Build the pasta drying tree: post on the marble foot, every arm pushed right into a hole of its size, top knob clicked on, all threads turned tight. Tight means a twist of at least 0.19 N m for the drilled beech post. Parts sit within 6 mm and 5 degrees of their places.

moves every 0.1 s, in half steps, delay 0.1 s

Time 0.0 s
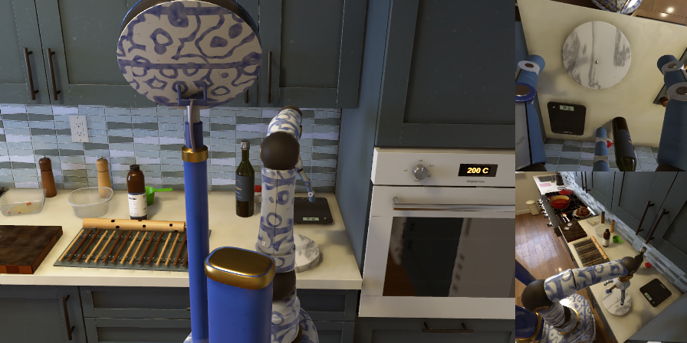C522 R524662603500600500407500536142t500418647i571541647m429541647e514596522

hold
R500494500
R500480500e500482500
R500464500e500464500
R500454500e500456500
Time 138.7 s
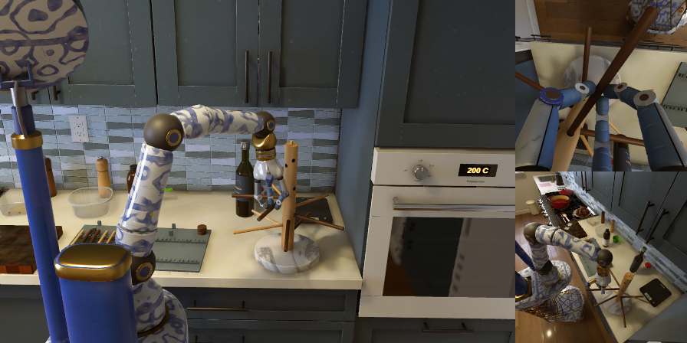C522 R512662583512599493412514545010t500484647i508507645m491507645e444589533

R501504507
hold
R502500501
hold
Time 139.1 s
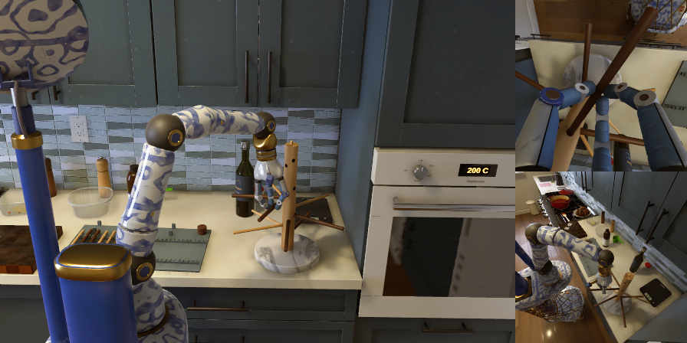C522 R512663584512599493412514545010t500484647i508507645m491507645e444589534

hold
R509500510503498499500t500508497i496495497m504496498
R516500522503494497500t500511495i493493495m507494496e515504505
R520500530503496497500i492493494m508494495e521508511
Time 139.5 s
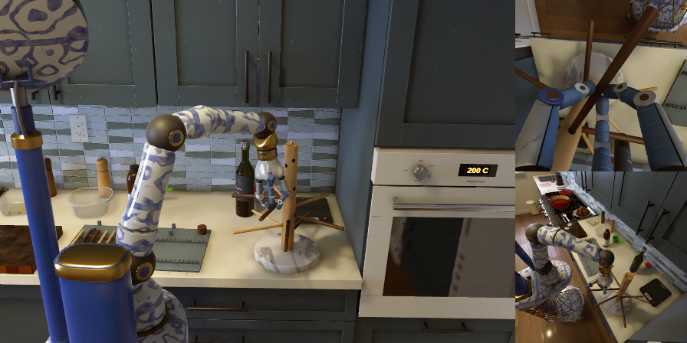C522 R514663586513599495411514544008t500484647i507507645m492507644e446590534

R514500532503500499500t500512495m507493496
R500500526503514503500
R487500516506528507500
R479498519507540509500
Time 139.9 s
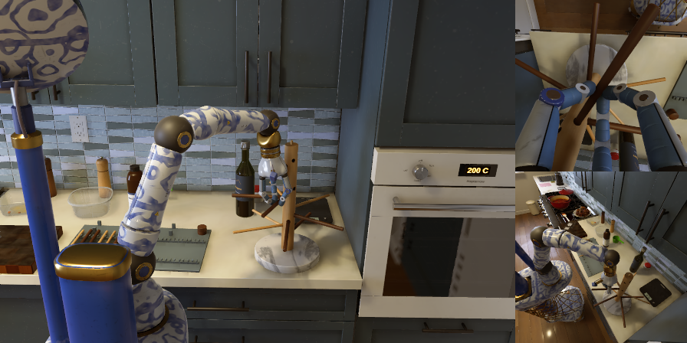C522 R515663591511599496416511552007t500484647i507506644m494506644e449592537

R476498525509546510500
R477500527510548511500
R479498528513550510500
R483500530513550510500
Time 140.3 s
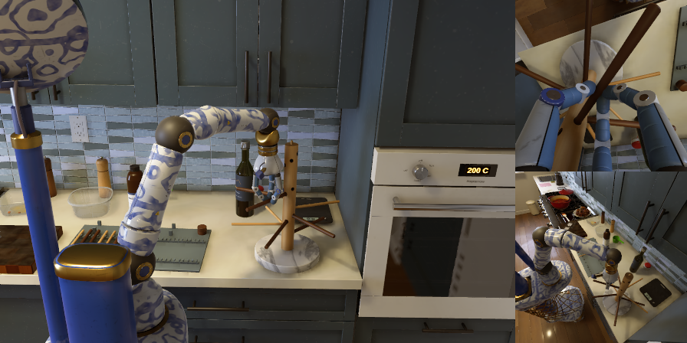C522 R509663597503600501439501579007t500484647i507506644m494506644e449592539

R484500532514550508500
R489500535515550506500
R492498534517550507500
R498500534517550505500
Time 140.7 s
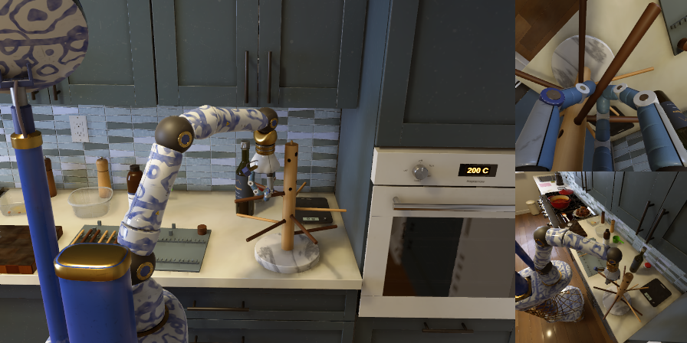C522 R506662604499599510471490595007t500484647i507506644m495506644e449593540

R501500533516548503500
R502500529514544502500
R502498525513536501500t500509496i494495497m503495497
R504498515507520499500t500503499i498498499m501498499
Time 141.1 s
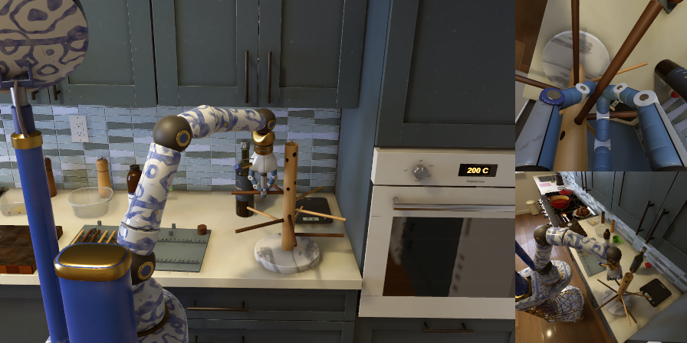C522 R506662611502598520503480598007t500484647i507506644m495506644e447592540

R502500505503508499500t500499500i501500500m499500500
R502500501t500499500i501501500m499501500
Rt500498500i502501500m498501500
Ri502501500m498501500
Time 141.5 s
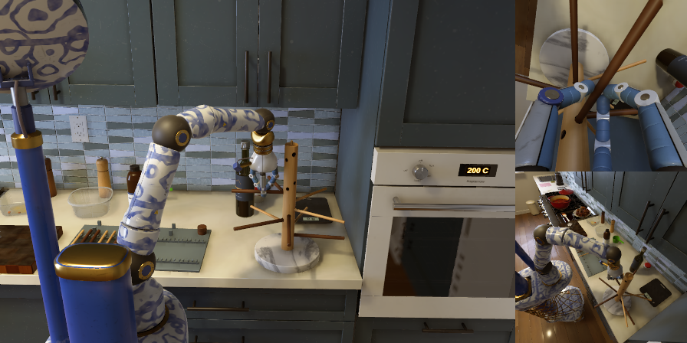C522 R506662611503598521506479598011t500481648i509507645m493508644e447592540

Rt500497499i503502500m497502500
hold
Rt500499499i503501500m496501500
Ri504501501m495501502
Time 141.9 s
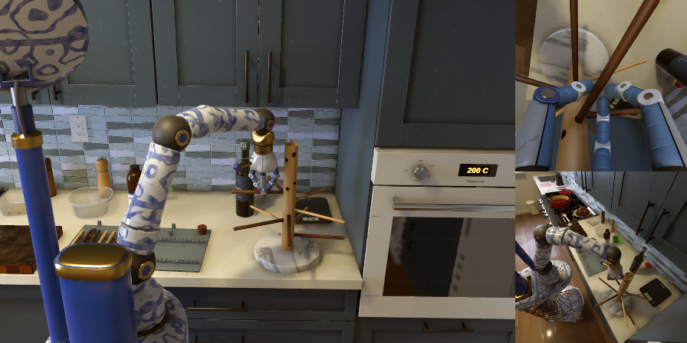C522 R506662611503598521506479598017t500479647i511509645m490509644e447592540

R498498499t500501500i504500502m494501502
R497488497t500501500i504501502
R492476494m497500501
R476464494499498502500m498500501
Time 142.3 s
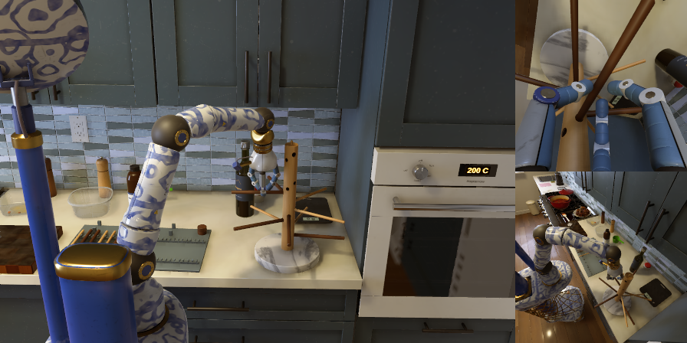C522 R505659611503598521506479598022t500480647i516510647m484510646e446592539

R461458494500496504500i501500500
R454466495
R460478498499498502500
R474490500
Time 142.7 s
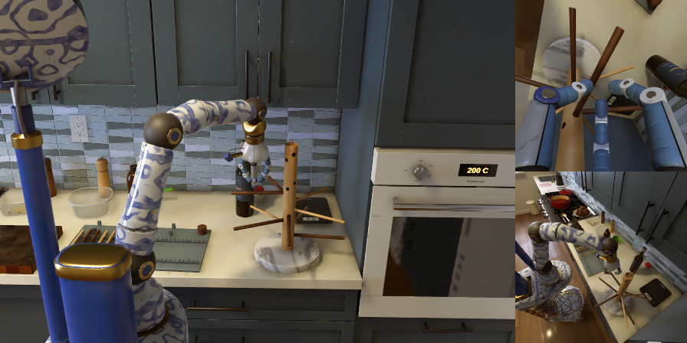C522 R496653610501598521504479598023t500480647i517510646m484510647e441589536

hold
hold
hold
R466504498500492500500
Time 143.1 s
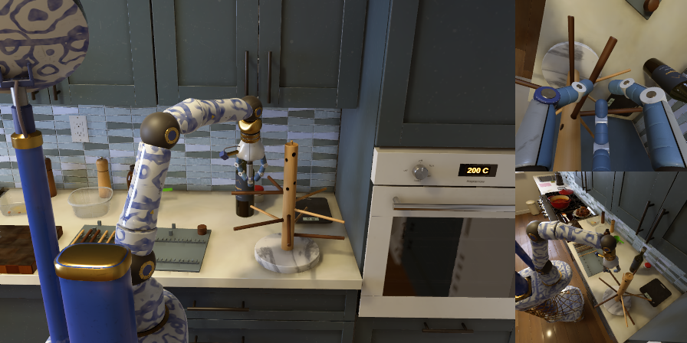C522 R496653610501598521504479598023t500480647i517510646m484510647e441589535

R429510498499482497500
R399518496497470497500
R387524494495460496500
R382530495493452495500
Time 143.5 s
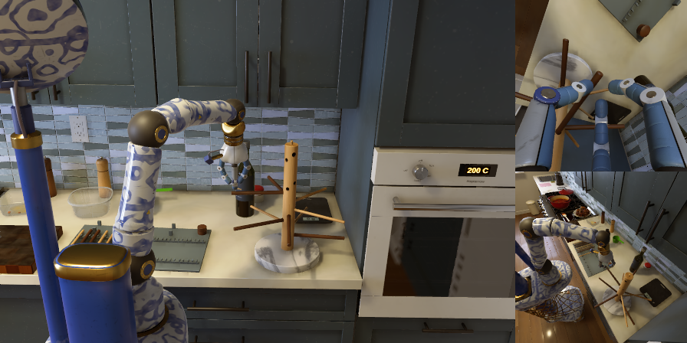C522 R473657609499598519479482596023t500480647i517510646m484510647e433586528

R382532496493446495500
R383538497493442497500
R386542496491440496500
R388546497492438494500
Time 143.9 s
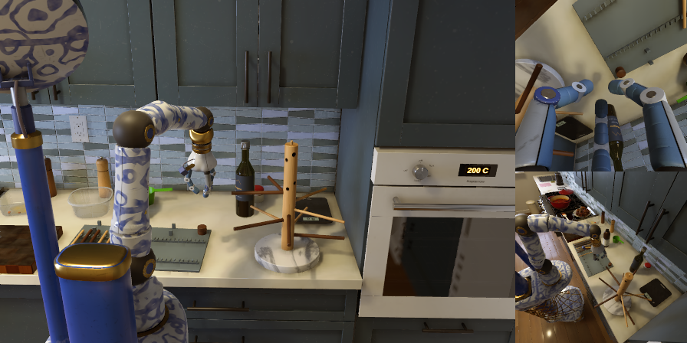C522 R451665608497599513445487582023t500480647i517510646m484510647e427585524

R388550497492438494500
R390556498493438497500
R392560497493440497500
R394562498493444495500
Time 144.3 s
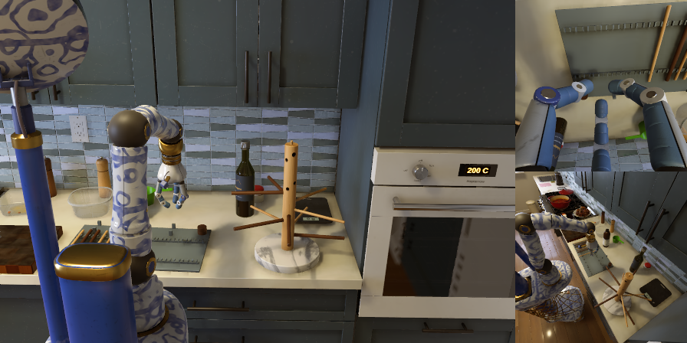C522 R427676607497600506413494549023t500480647i517510646m484510647e425585526

R395566496493446495500
R397568497495450496500
R400568498494456498500
R405570498496468498500
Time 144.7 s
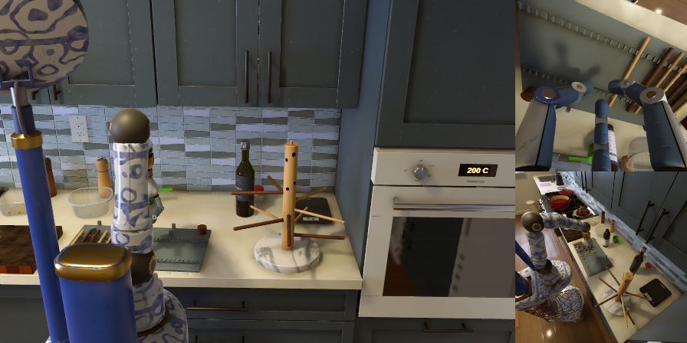C522 R405691606500600501401500514023t500480647i517510646m484510647e423587537

R414572497498480499500
R442568499500490500500
R470560500
R491538500
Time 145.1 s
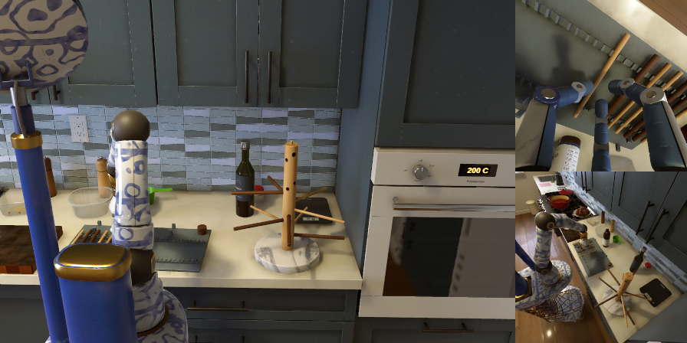C522 R392706605501600499400501504023t500480647i517510646m484510647e420592548

R498514499
hold
hold
hold
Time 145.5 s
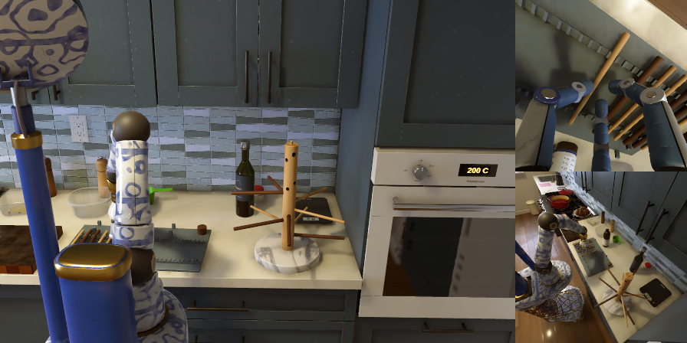C522 R391708605500600500400500505023t500480647i517510646m484510647e420592549

R503520519
R505540535
R503542534
R501530518
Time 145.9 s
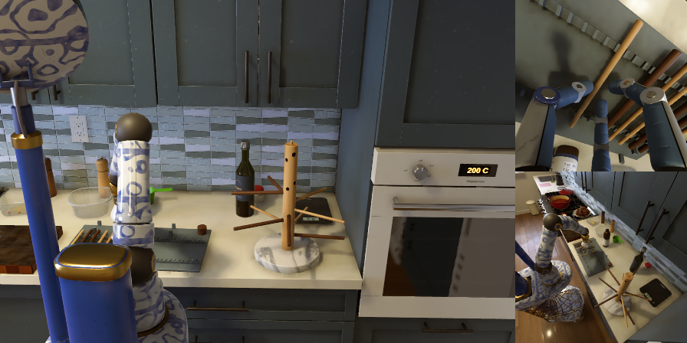C522 R392714610500600499400500505023t500480647i517510646m484510647e420596557

R500518504
R502510501t500504500i498499500m502498500
Rt500506500i496498500m504497500
R500500500t500506500m504497500
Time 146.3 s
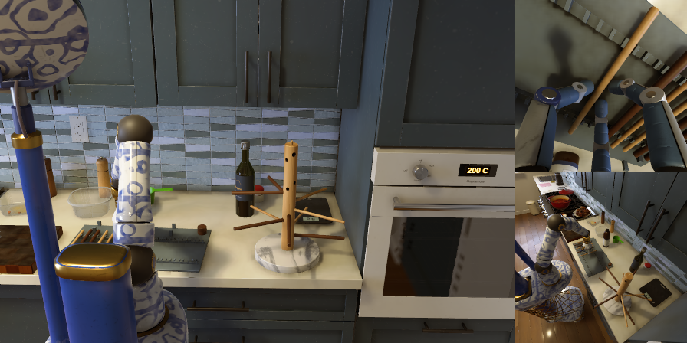C522 R392717611500600500400500505019t500483647i515509647m485509647e419597559

Rt500506500i496497500m505497500
Rt500501499i496497500m503499500
Ri496497500m500500499
Ri495497500
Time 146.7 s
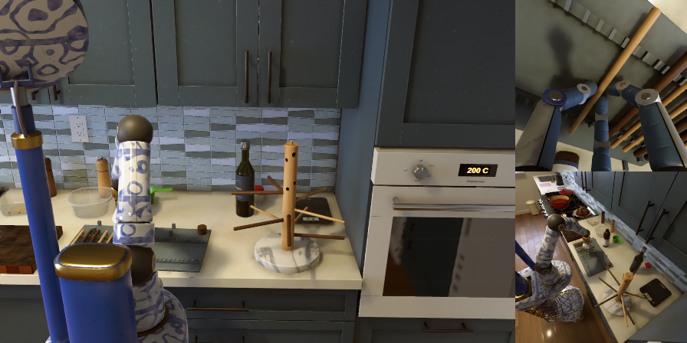C522 R392717611500600500400500505013t500485647i511507647m488508647e419597559

Rt500504499i498498499m503497499
Rt500508497i495496496m507495497
Rt500508497m508495497
R500498500t500508497i495495496
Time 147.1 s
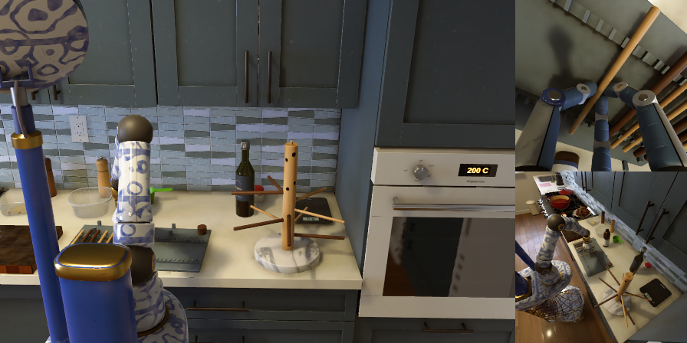C522 R392717611500600500400500505007t500486647i508506646m492506645e419597559

R500492500t500507497i496496497
R500484500
R500470500
R501454498
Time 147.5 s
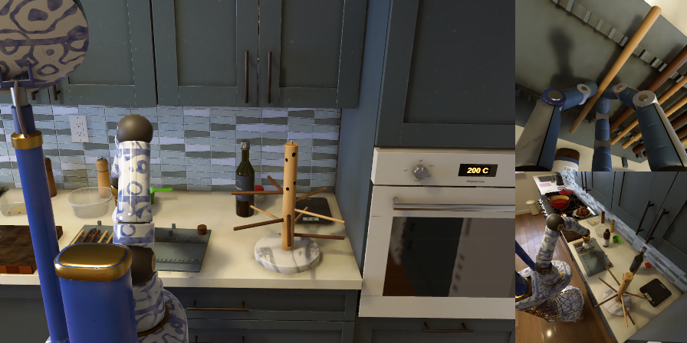C522 R392713611500600500400500505006t500486647i507506645m493506645e420596556

R511432494500502500500
R529416489499504497500
R560418478499506497500
R587432466498508495500
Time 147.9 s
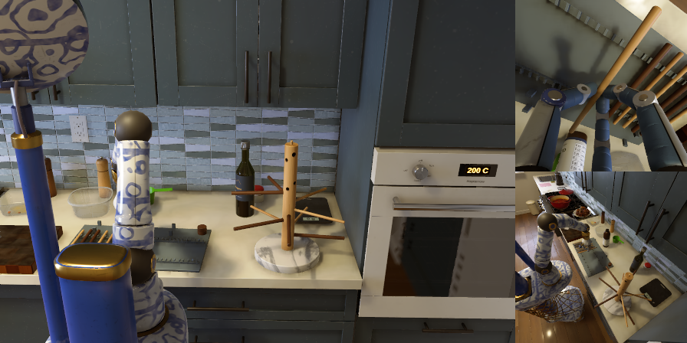C522 R398697609501600500400501508006t500486647i507506645m493506645e422590544

R608442458498508495500
R616448454496510494500
R616452454496510494500
R618452455497512492500
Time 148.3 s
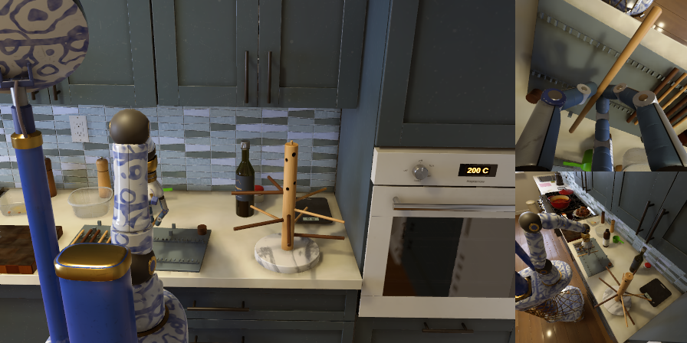C522 R422686600504600499401504514006t500486647i507506645m493506645e424585527

R618452455497512492500
R618452453497512492500
R618454453497512492500
R618456453497512492500
